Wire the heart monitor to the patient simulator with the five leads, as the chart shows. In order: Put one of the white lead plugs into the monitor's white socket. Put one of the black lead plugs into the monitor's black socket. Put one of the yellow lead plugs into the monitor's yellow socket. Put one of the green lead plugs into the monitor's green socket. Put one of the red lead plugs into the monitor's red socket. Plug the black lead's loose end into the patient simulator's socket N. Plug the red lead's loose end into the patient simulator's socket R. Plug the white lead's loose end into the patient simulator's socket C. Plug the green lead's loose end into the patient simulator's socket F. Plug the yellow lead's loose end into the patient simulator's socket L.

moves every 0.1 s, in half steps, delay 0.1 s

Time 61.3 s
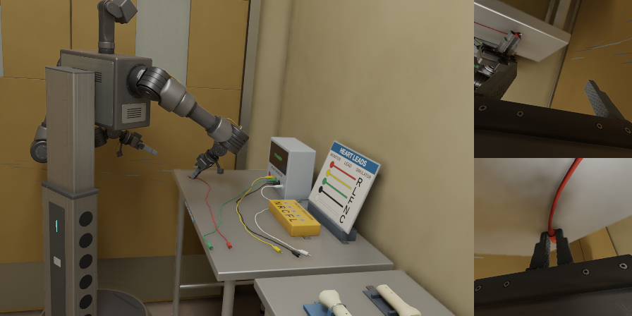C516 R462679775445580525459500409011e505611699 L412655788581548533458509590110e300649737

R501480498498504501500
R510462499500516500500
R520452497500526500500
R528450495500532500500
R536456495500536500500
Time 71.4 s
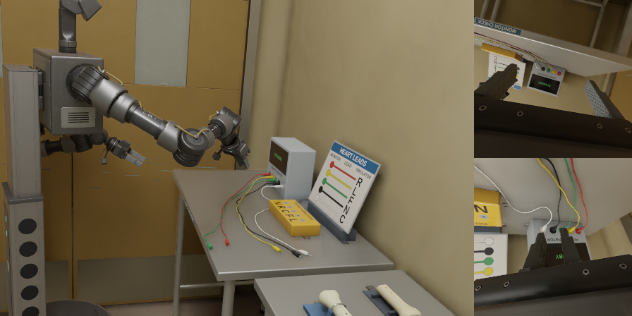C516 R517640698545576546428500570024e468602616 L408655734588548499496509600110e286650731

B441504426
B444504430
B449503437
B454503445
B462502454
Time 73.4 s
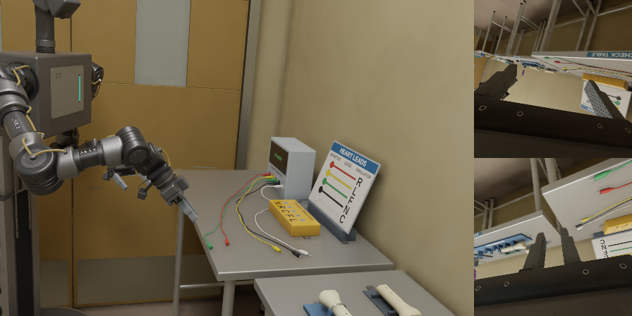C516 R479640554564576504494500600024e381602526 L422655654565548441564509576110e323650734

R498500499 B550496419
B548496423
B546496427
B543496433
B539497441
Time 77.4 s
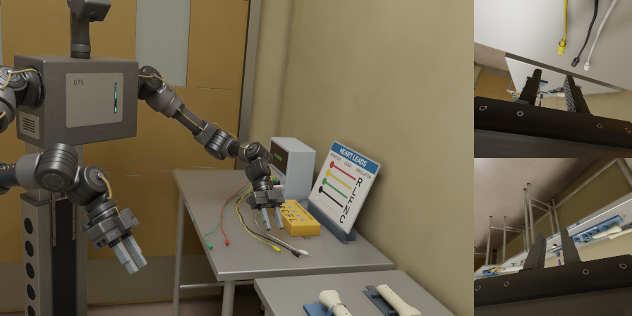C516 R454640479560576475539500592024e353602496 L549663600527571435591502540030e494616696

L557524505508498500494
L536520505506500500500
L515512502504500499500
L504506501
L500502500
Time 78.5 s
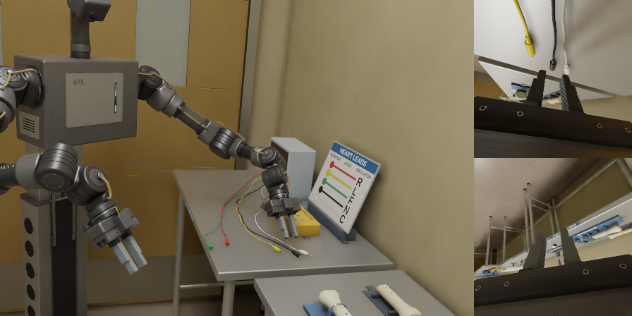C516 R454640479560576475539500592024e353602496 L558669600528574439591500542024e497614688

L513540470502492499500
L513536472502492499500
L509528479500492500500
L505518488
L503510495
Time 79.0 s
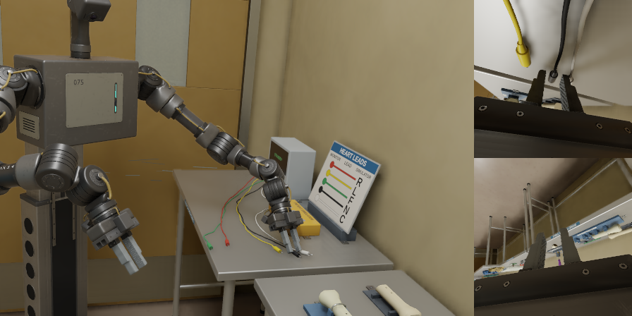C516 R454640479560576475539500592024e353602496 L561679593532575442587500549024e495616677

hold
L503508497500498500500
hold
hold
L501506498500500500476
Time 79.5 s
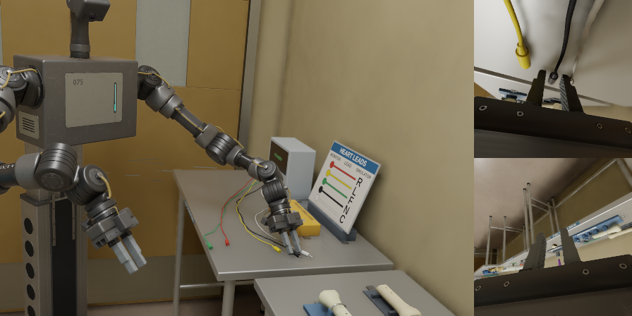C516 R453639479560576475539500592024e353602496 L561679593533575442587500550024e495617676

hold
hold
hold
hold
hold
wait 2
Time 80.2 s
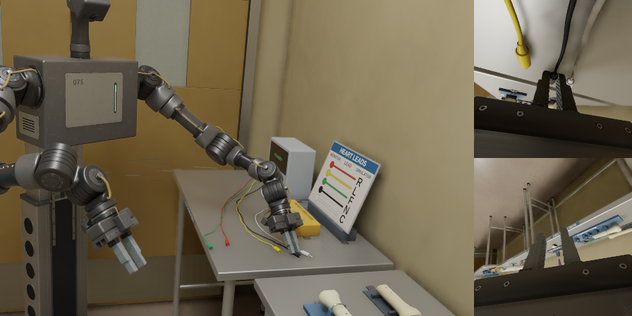C516 R454639479560576475539500592024e353602496 L561679592534574442587500550012e495617676

L499494502500502500500
L496480507501504498500
L488458518506508490500
L478444527510512483500
L466438536513516478500
L458438542516518475500
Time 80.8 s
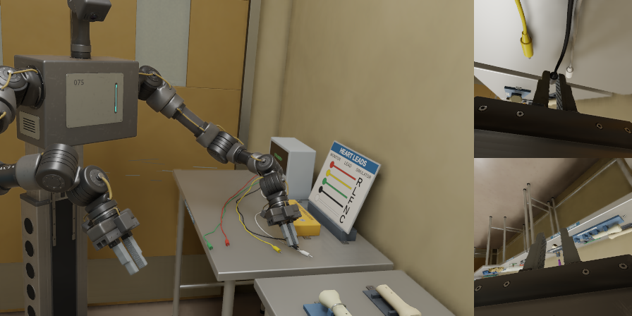C516 R454640479560576475539500592024e353602496 L559672596536574443589492545012e495616684

L453442548518520474500
L453448548516520475500
L456464545518520476500
L460480542520518476500
L465490538520518476500
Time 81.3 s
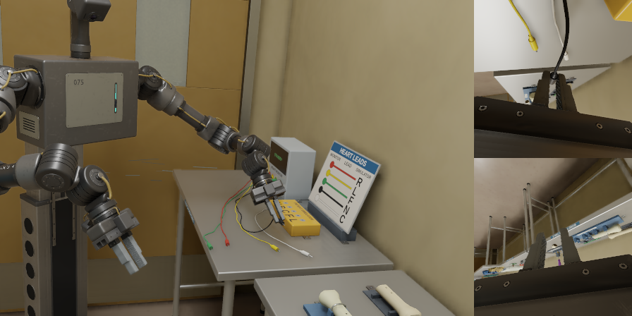C516 R454640479560576475539500592024e353602496 L547657608544573448590464525011e495612704

L469494537521518478500
L471496539521518478500
L473496538521518478500
L475496538523518479500
L477494539523518479500
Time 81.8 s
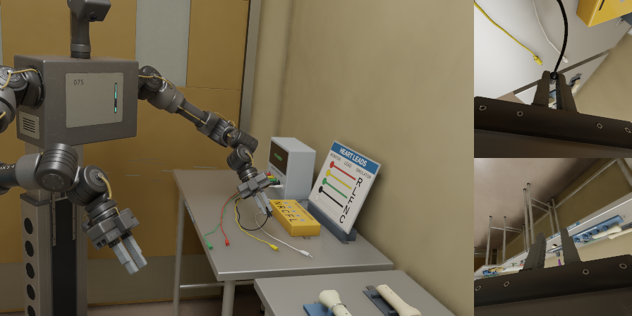C516 R454640479560576475539500592024e353602496 L538655619552572454582442502011e493608715

L480496541525518479500
L482496540526518481500
L484496542526518483500
L487494543526518483500
L491494542526516483500
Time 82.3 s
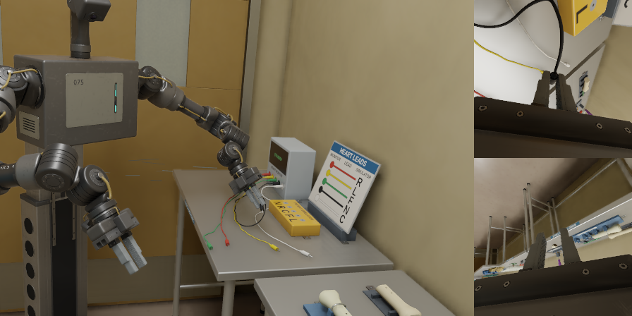C516 R454640479560576475539500592024e353602496 L533654631559572463566431470011e492602724

L491496544526516483500
L494496545527518484500
L495494545529518484500
L499496544529516484500
L502496545529516486500
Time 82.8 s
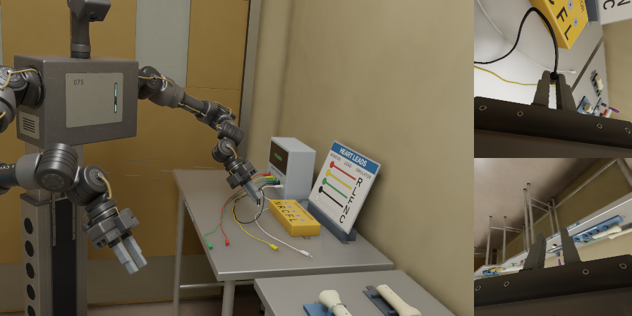C516 R454640479560576475539500592024e353602496 L531652642564570470549432446011e492597729

L504494546530516488500
L505494548530516488500
L509496547530516490500
L515498550532516489500
L529500554532516489500
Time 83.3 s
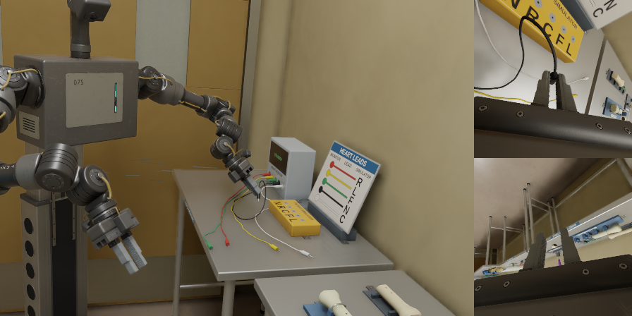C516 R454640479560576475539500592024e353602496 L532651654569569479531446422011e491591735

L543504559531516492500
L556506562531516492500
L564508561531516494500
L569508562533516493500
L568508558534516495500
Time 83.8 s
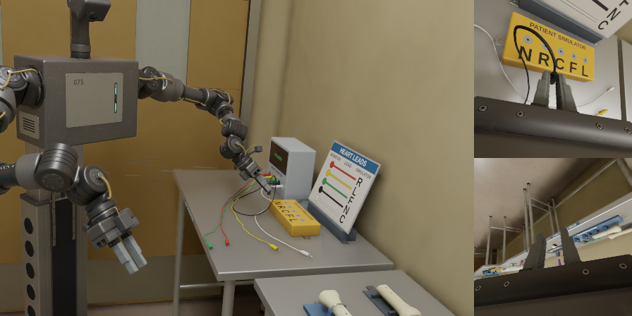C516 R454640479560576475539500592024e353602496 L545652670572568489514471405011e488582742

L564508551532516496500
L559508542530514496500
L540508526522510498500
L525506514514506498500
L509502504
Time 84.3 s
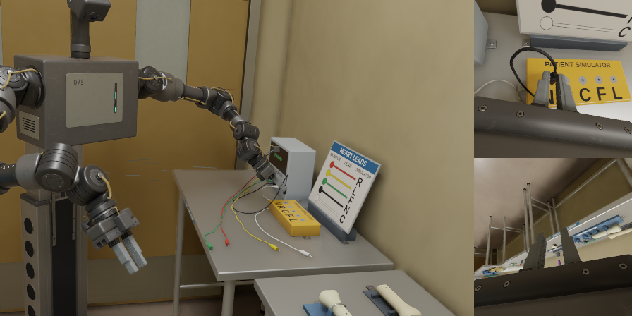C516 R454640479560576475539500592024e353602496 L562655683574567499500499400011e488582742

L502500499
L500498500500500500500
hold
hold
L499512498
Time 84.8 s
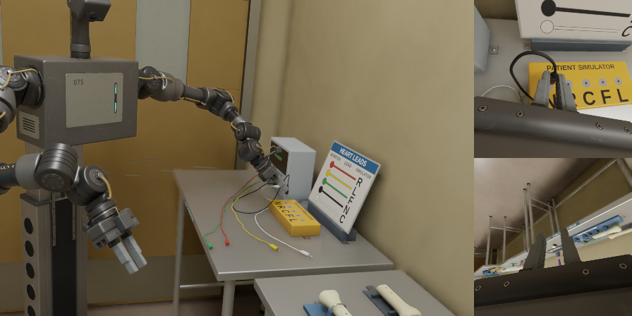C516 R454640479560576475539500592024e353602496 L563655683574567500499500400011e489582741

L500522500500502500500
L500526500
L500522500
L500522500
L500522500
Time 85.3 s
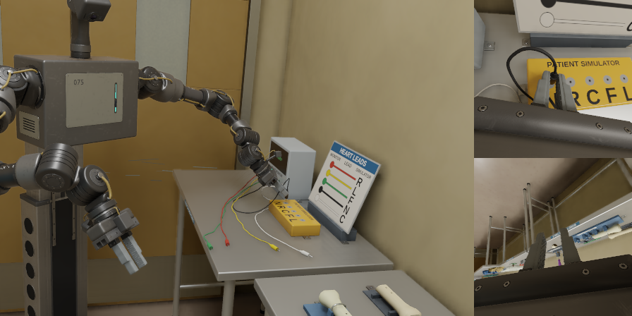C516 R454640479560576475539500592024e353602496 L563660683574567499498500400011e488585740

L500522500
L499524498499500502500
L499518498
hold
hold
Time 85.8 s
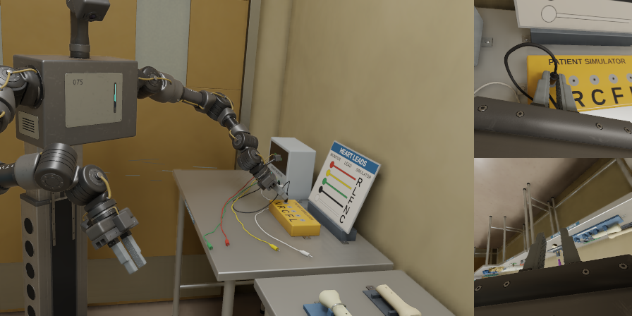C516 R453639479560576475539500592024e353602496 L563663683575566499499500400012e488587740

L499526498500502506500e504504493
L499536498
L498544499500502508500
L498548499501502510500
L498542499
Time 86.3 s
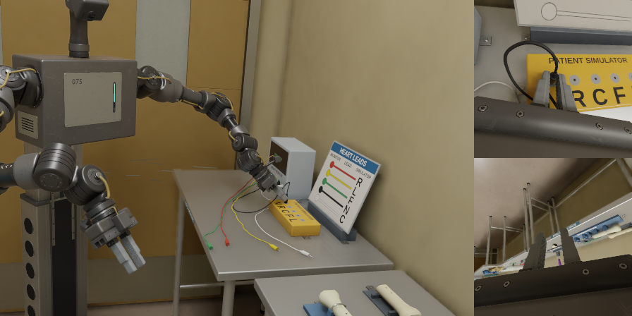C516 R453639479560576475539500592024e353602496 L563665683575566499499500400012e488587739

L498532501501502510500
L498522499500502506500
L498514499
L499512498499502504500
hold
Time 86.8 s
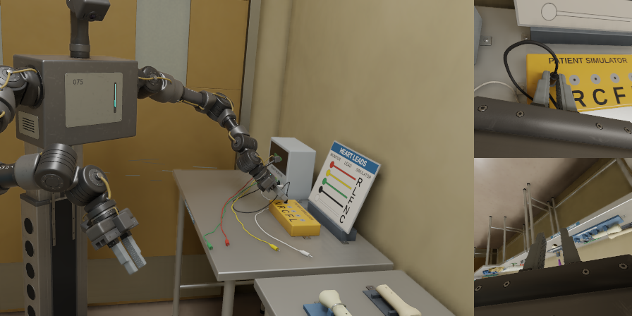C516 R453640479560576475539500592024e352602496 L563665683575566499499500400012e488587739

hold
hold
L499504498
L499498498501502502500
L499496498
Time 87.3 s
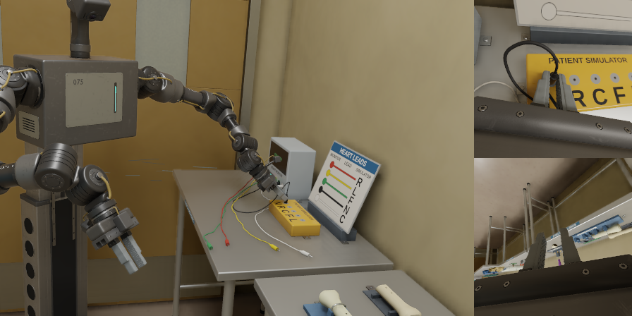C516 R454640479560576475539500592024e353602496 L563665683575566499499500400012e488587740

hold
hold
L498496499500500500512
hold
hold
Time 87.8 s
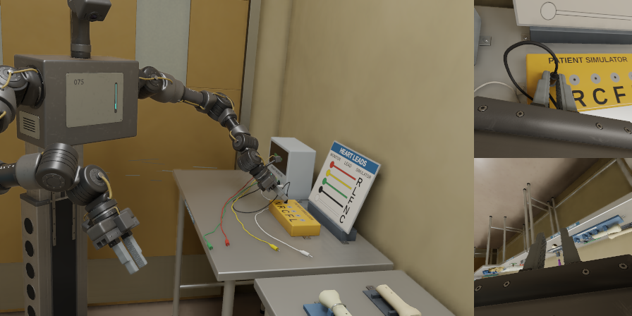C516 R454640479560576475539500592024e353602496 L563665683574567499498500400016e488586740

L498498501
L496494501
L492486502498500501500
L485474498490498501500
L473462493480494503500
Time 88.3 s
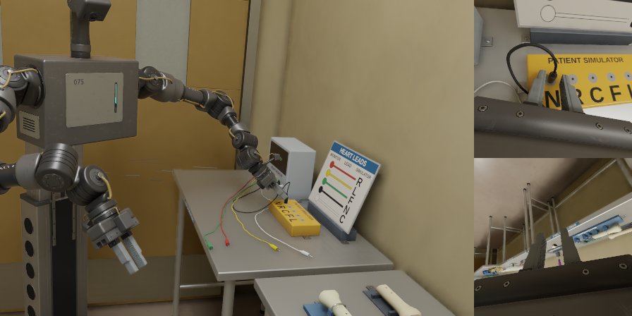C516 R454640479560576475539500592024e353602496 L561661683574567497499497400024e488583741

L463456487474492505500
L456456477469492506500
L458468468465490507500
L463484462465490509500
L466498459466490511500
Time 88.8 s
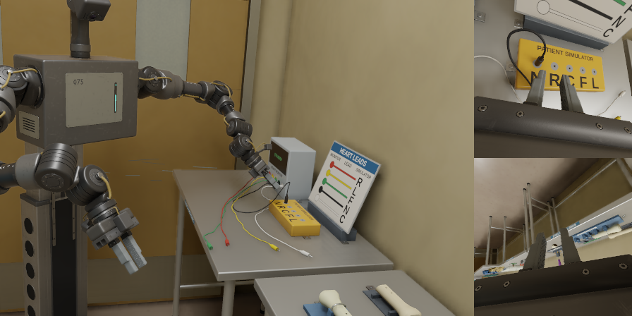C516 R454640479560576475539500592024e353602496 L551652677571568485508471405024e486575746

L470504458468490513500
L470506456468490513500
L470506456469490515500
L470508458469488517500
L470508458471488516500
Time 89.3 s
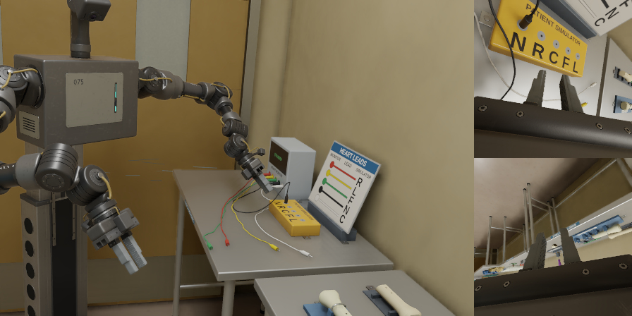C516 R454640479560576475539500592024e353602496 L543653666565570471522446419024e486576746

L470508458472490518500
L470508458472490520500
L470508458473488522500
L470506458475488521500
L470506458475488523500
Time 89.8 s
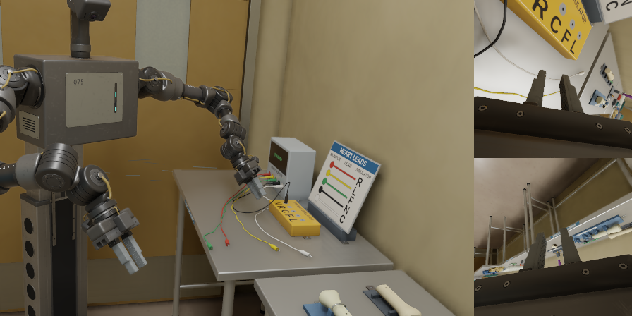C516 R454640479560576475539500592024e353602496 L535655654555572459542433439024e487580744

L470506458475488523500
L470506458477488523500
L470508456480488524500
L470506456480488526500
L470508458481488528500
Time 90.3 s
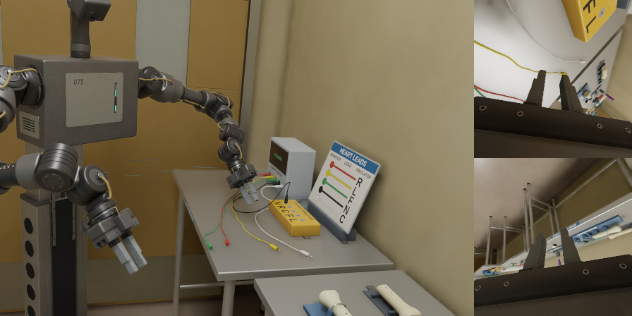C516 R454640479560576475539500592024e353602496 L526657643544574449563434459024e488586740

L470508458483488527500e511518478
L470506458485486529500
L470506458485486529500
L470508458487488528500
L470506456489486530500
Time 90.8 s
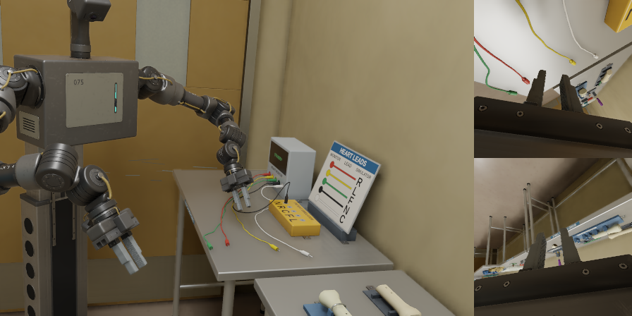C516 R454640479560576475539500592024e353602496 L517659630530576442584451479024e491594733

L470506458489486530500
L472508458491486529500
L470508458492486531500
L471508460494486531500
L473512462495486528500
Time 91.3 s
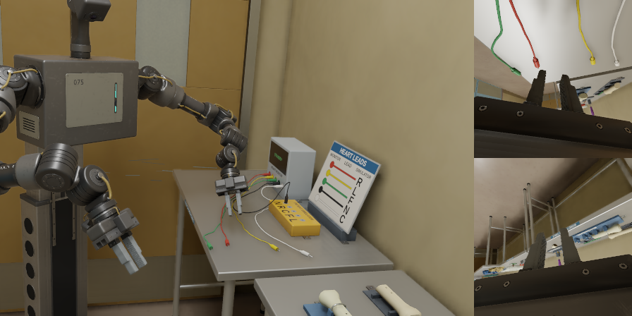C516 R454640479560576475539500592024e353602496 L509661619516577439597476495024e493601724

L476518465496486530500
L480522472498486530500
L487522481500488523500
L491518490500492515500
L498510499500496508500
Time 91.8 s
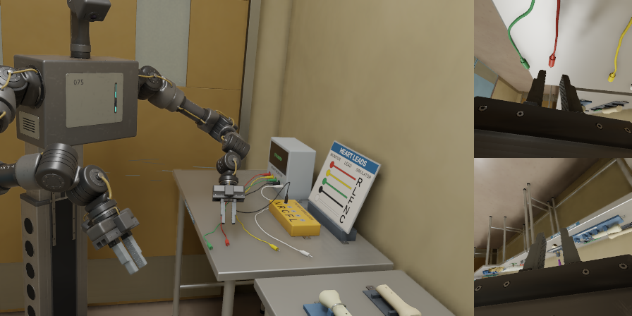C516 R454640479560576475539500592024e353602496 L505666612506579439600498506024e494606717

L498504501
hold
hold
hold
L502524483500498500500
L503548466499496498500
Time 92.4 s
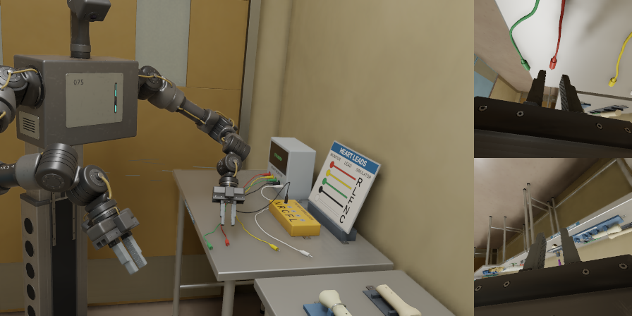C516 R454640479560576475539500592024e353602496 L505668612504579439600500507024e494607716

L502554462499496498500
L502544468500496500500
L501528479500496500500
L499516488
hold
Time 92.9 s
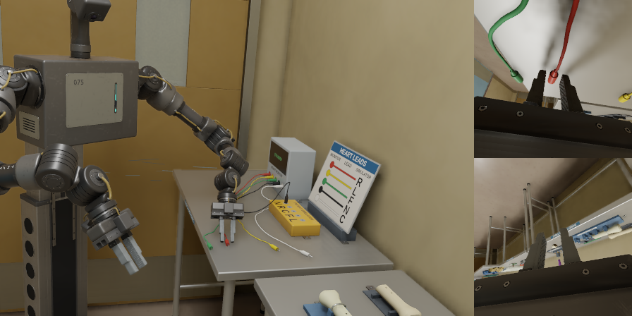C516 R454640479560576475539500592024e353602496 L505679604507579439599500511024e491615708

L501504498500500500476
hold
hold
hold
hold
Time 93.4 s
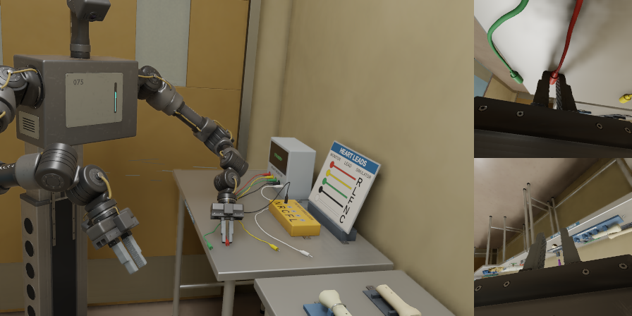C516 R454640479560576475539500592024e353602496 L505679603507579439599500511011e491616707

hold
L501492502499500498500
L500478508499502496500
L501458518499506490500
L503446526501510481500
L508438537503514472500
L512438544502516470500
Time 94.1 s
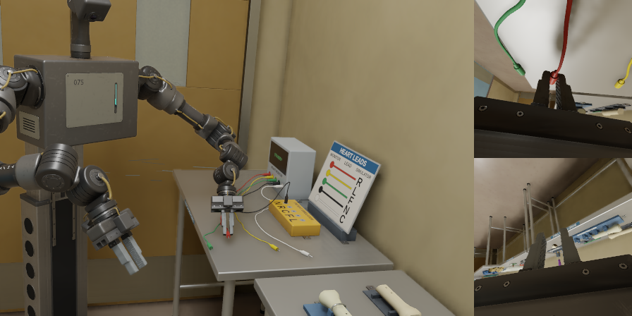C516 R454640479560576475539500592024e353602496 L505671607511578438599492507011e492612712

L517440547504516470500
L521448546506514469500
L522460544506514469500
L523478539509514471500
L522490536511514470500
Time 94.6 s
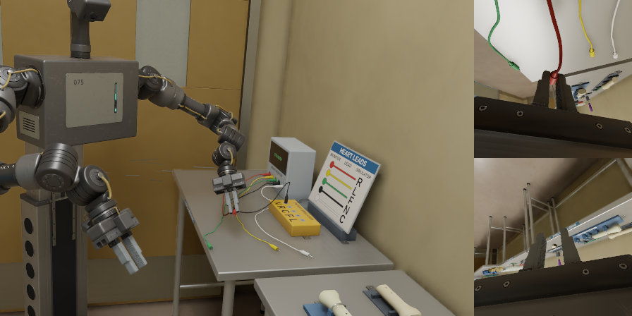C516 R454640479560576475539500592024e353602496 L510657619524576439593464492011e493600725

L523494533513514470500e497476526
L523496533513514470500
L523496533513514470500
L521496534515514471500
L523494533517512471500
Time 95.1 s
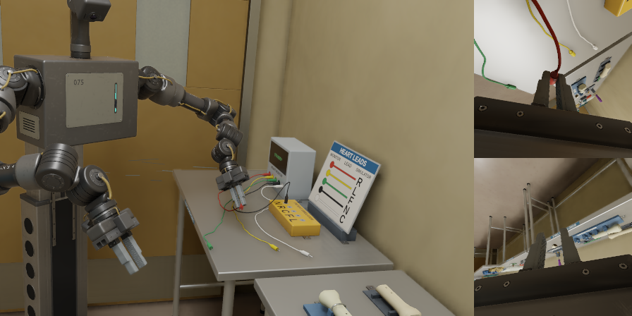C516 R454640479560576475539500592024e353602496 L517655628538573443577441475011e491594732

L523494533517512473500
L523496533519512472500
L523496533522512473500
L521496534522512473500
L521494534522512475500
